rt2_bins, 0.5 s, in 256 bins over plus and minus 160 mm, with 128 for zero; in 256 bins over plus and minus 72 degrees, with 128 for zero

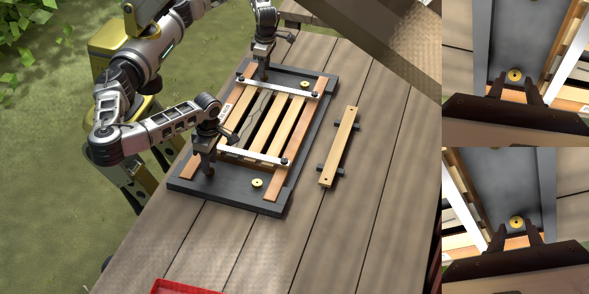R 348 -258 901, 0 0 -100, -1 -100 0, 40. L 350 243 900, 0 0 -100, 0 -100 0, 40. Base. Camera 864 -1477 2130, -27 70 -66, 93 36 -1

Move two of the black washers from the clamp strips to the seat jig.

0 93 183 159 128 128 128 163 92 74 159 128 128 128 163 128 128 128
